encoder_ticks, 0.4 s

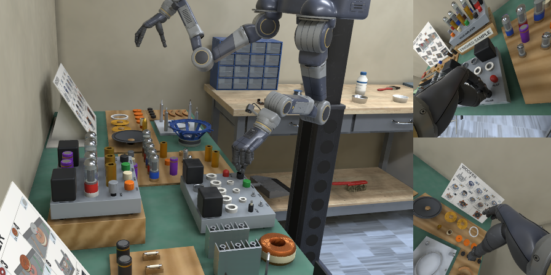R joints 11 62 23 89 -5 -115 -32, 538 -378 374, 0 0 -100, 100 0 0, 96, tips 15 -12 123, 21 106 124, 4 106 125, -13 107 122, -28 104 102. L joints 40 -19 -4 119 10 -65 -18, 337 334 77, 0 0 -100, -94 -34 0, 0, tips 15 -42 123, 23 -48 124, 6 -48 124, -10 -40 61, -21 -40 55. Torso joints 694. Base. Camera 774 1481 595, -25 -91 -33, -97 25 6
2171,2759,2314,3057,1996,739,1688,96,15,-12,123,21,106,124,4,106,125,-13,107,122,-28,104,102,2501,1836,2005,3402,2159,1311,1844,0,15,-42,123,23,-48,124,6,-48,124,-10,-40,61,-21,-40,55,694,0,0,2048

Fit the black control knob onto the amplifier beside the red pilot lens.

2173,2761,2315,3058,1997,736,1686,96,15,-12,123,21,106,124,4,106,125,-13,107,122,-28,104,102,2499,1846,2005,3429,2153,1273,1853,17,15,-30,125,24,-64,126,7,-64,126,-10,-40,63,-20,-40,56,694,0,0,2048
